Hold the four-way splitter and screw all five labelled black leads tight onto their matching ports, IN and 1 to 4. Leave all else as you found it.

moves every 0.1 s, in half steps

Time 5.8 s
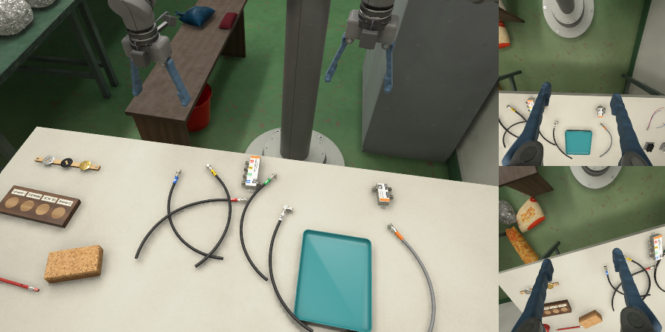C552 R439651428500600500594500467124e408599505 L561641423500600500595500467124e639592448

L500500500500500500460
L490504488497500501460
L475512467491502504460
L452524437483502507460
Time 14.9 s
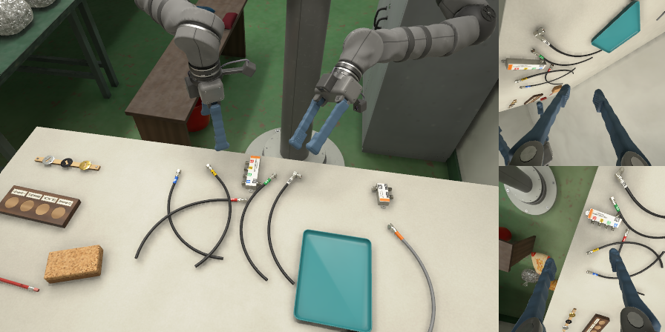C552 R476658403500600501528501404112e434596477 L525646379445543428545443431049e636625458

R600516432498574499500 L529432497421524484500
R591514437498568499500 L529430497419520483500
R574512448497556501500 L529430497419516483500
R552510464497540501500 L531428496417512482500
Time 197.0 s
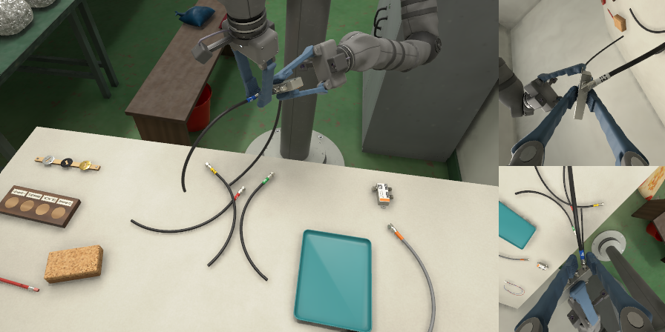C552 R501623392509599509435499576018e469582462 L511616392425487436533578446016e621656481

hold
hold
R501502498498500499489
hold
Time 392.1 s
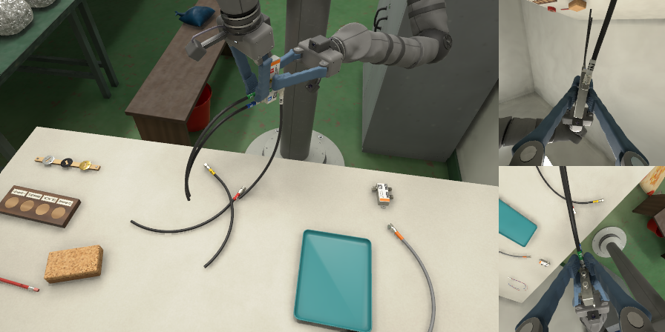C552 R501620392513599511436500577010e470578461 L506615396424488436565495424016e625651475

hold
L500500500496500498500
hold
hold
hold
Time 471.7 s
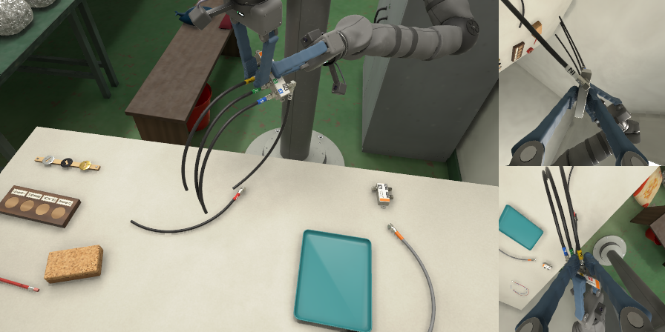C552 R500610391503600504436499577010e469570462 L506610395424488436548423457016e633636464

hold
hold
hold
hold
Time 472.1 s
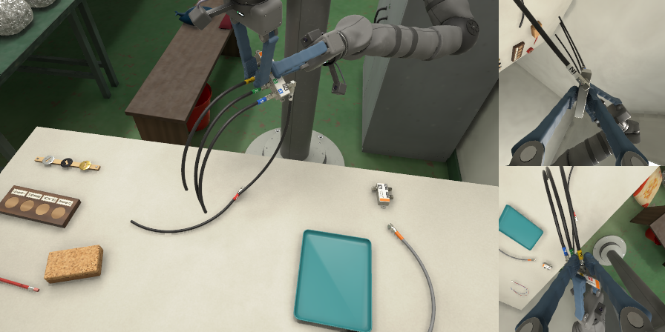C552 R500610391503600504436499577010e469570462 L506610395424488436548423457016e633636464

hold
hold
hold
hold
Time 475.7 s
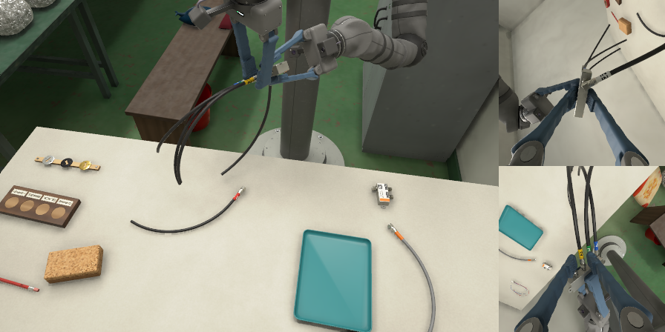C552 R500610391503600504436499577021e469570462 L505610396424488436533577446016e613659482

R500504500500500500486
hold
hold
hold
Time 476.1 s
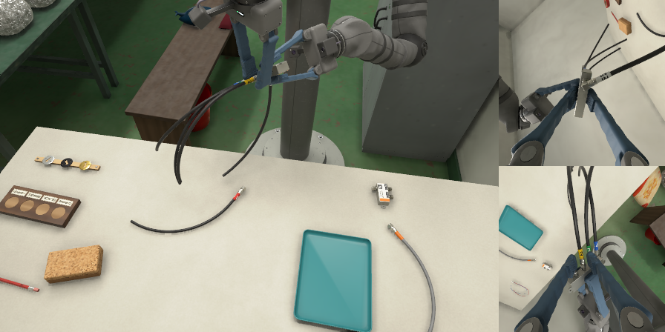C552 R500610391503600504436499577021e469570462 L505610396424488436533577446016e613659482

hold
hold
hold
hold
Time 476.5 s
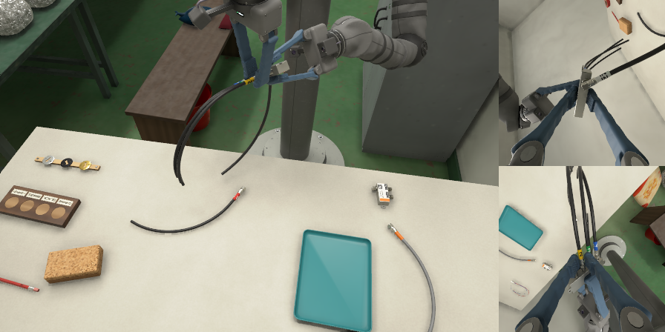C552 R500610391503600504436499577011e469570462 L505610396424488436533577446016e613659482

R503502499501500498495
hold
L499498502488498492500
L500500500453492464500
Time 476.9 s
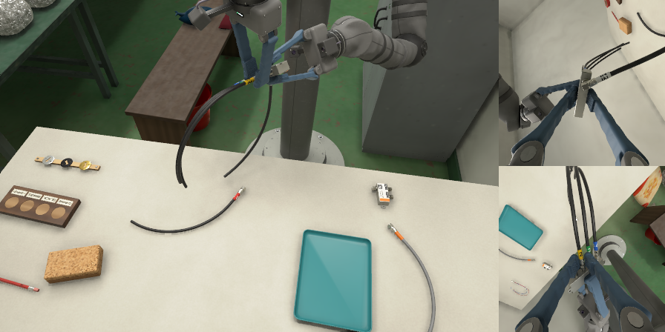C552 R500610391504600504436499577011e469570462 L506610396424488436534577446016e613659482

R502502501 L500500500418488433500
L503500499389484409500
L504500497377480398500
L504500497373480394500
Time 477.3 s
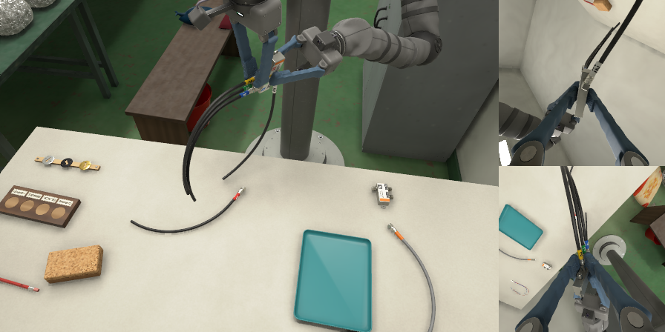C552 R500610391504600504436499577011e469570462 L506610396424487436559526424016e621652476

L504498497371480393500
L504496497371480393500
L504496497381480403500
L504496497414486431500e536438460
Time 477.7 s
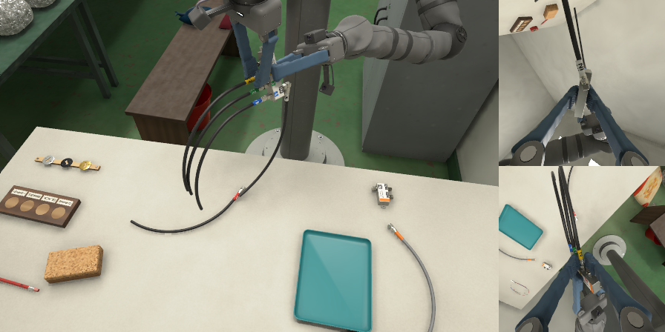C552 R500610391504600504436499577011e469570462 L506610395424488436558443441016e630641467

Le522460475
hold
hold
R500502500500500500500 L500498500
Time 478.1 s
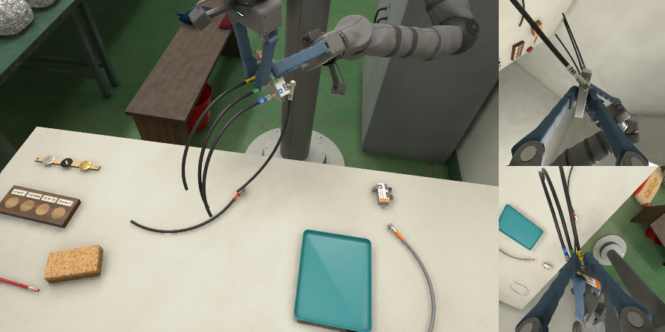C552 R501610391504600504436499577010e469570462 L506610395424488436548424457016e633636464

R500502500500500500504
hold
hold
hold
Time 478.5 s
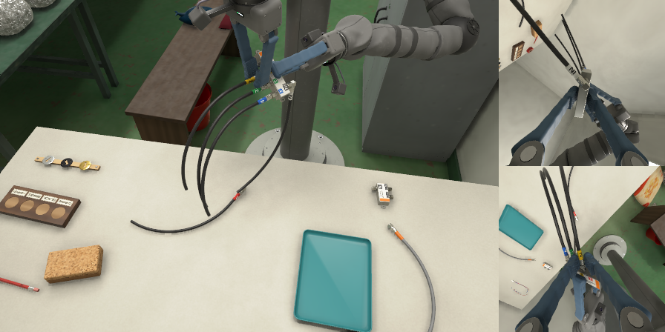C552 R501610391504600504436500577010e468570462 L506610395424488436548424457016e633636464

hold
R500500500500500500511
hold
hold
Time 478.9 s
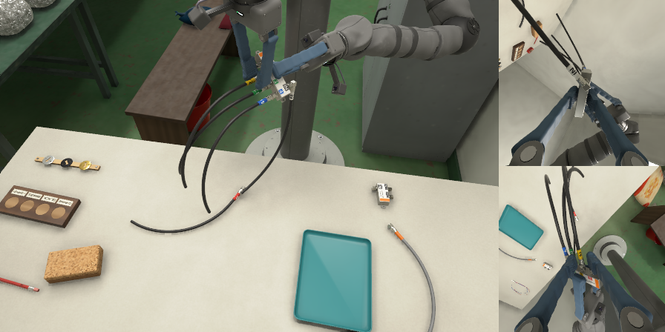C552 R501610391504600504436500577021e468570462 L507610395424488436548424457016e633636464

hold
L500496500501500503500
L498498499527506525500
L497498501565512556500
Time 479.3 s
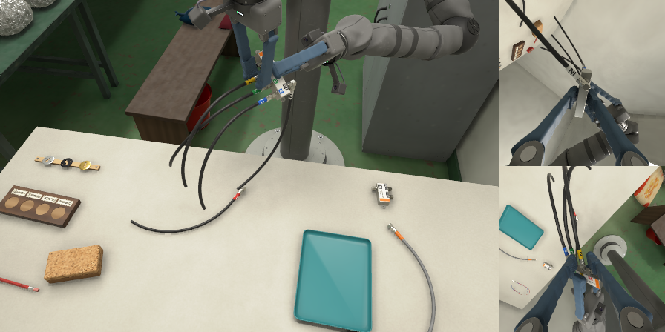C552 R501610391504600503436500577021e468570462 L507610395424488436549426455016e633636464

L496500503598516584500
R500502500 L495502504617518601500
L498502504626520605500
L498500504626520608500
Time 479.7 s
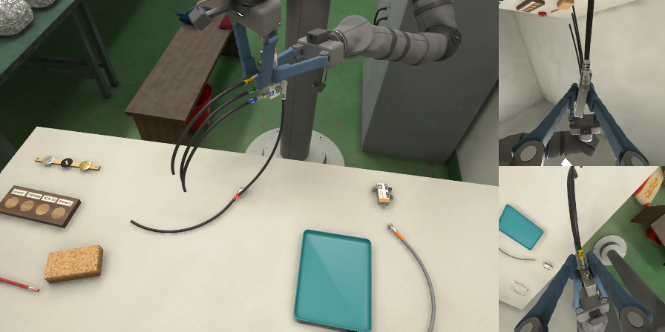C552 R501611391504600504436500577021e468570462 L506610395424488437565488425016e626647471

L498498504628520609500
L498498504625520607500
L498498504598516584500
hold
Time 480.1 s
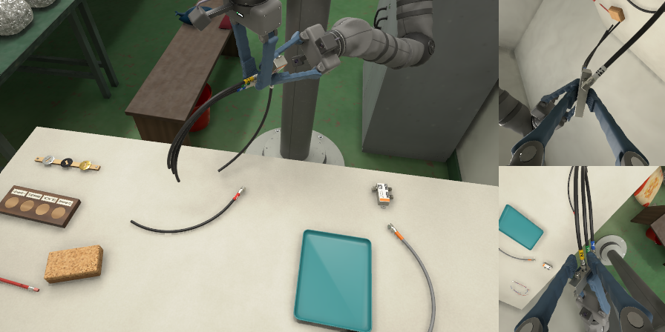C552 R500611391504600504436500577021e468570462 L506610396424488436541566438016e615657480

L499496502527504525500
L499496502
hold
hold
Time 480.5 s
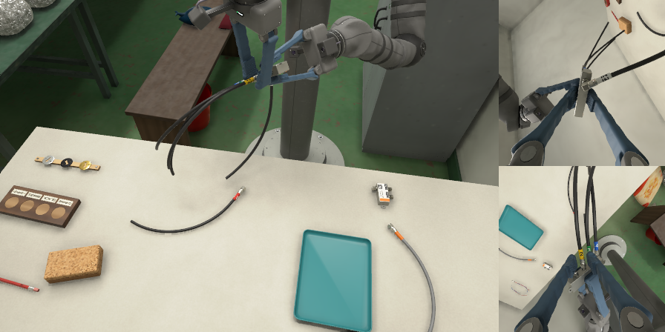C552 R500610391504600504436499577021e469570462 L506610396424488436533577446016e612659483

hold
hold
R500502500500500500486
hold
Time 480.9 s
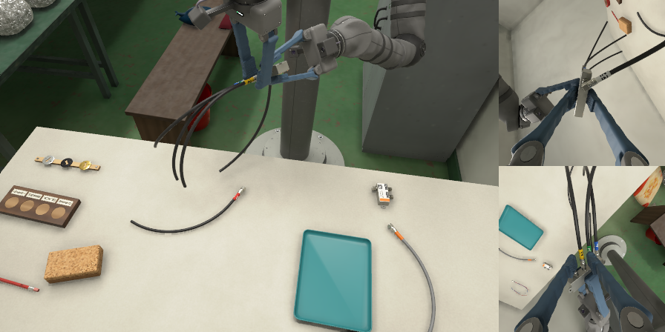C552 R500610391504600504436499577021e469570462 L506610396424488436533577446016e612659483

hold
hold
hold
hold
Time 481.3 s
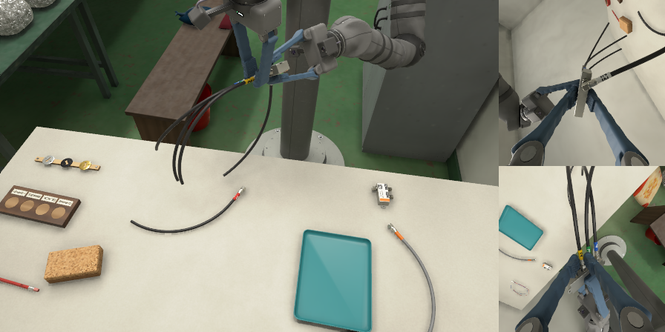C552 R500610391503600504436499577010e469570462 L506610396425487436533577446016e612659483

hold
R503502499500500500497
R502502501500500500497 L499500502495500497500
R502502501500500500497 L499500502465496471500
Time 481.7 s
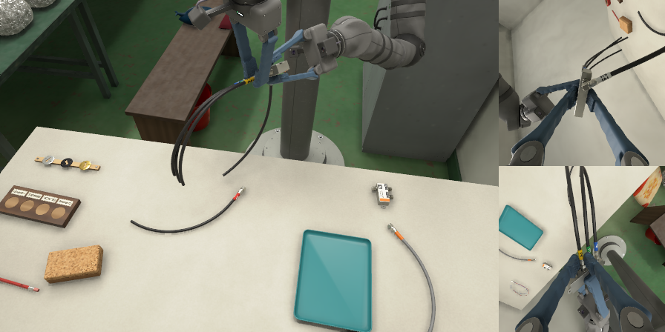C552 R500610391503600504436499577010e469570462 L506610396425487436533577446016e612659483

R502502501500500500497 L500500500429490441500
L501502498398484414500
R503502499 L502502496381482400500
L502500496373480394500
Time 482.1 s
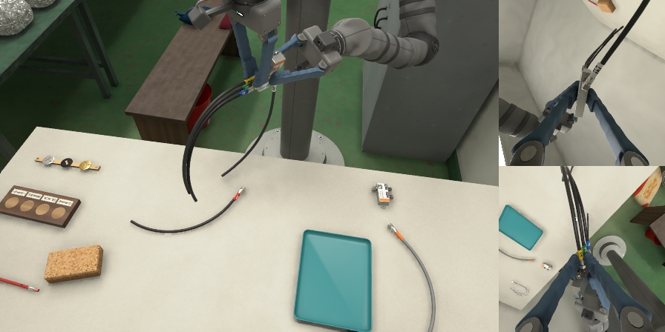C552 R500610391503600504436499577010e469570462 L506610396424487436558533425016e620654477

L504500497371480393500
L504498497371478393500e566414437
L504496497376480395500e559412438
L504496497405484422500e544428453
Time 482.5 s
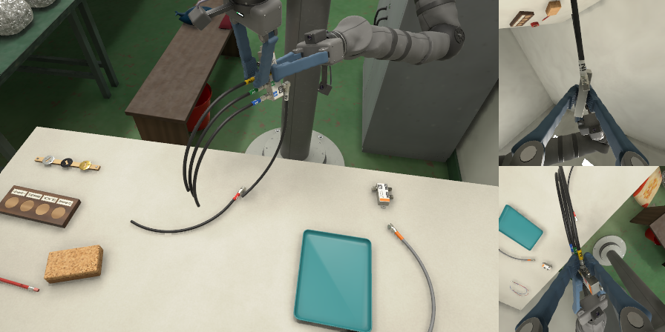C552 R500610391503600504436499577010e469570462 L506610395424487436560448439016e630642468

R502500501500500500497 L504498497442492452500e525456473
R502500501500500500497 L501498498473496479500e510482489
R500502500500500500497 Le504496497
R500502500500500500497
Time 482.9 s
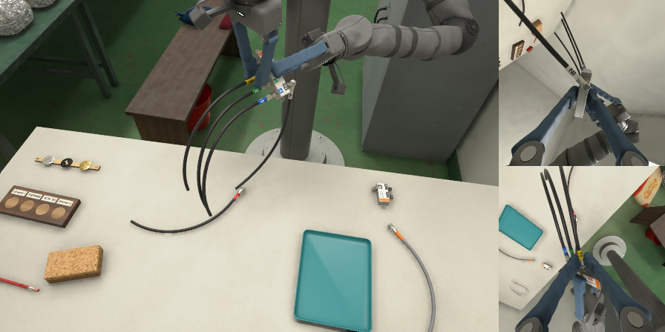C552 R500610391503600504436499577010e469570462 L506610395424487437548424457016e633636464

R500502500500500500497
R500500500500500500497
R500500500500500500497
R500500500500500500497
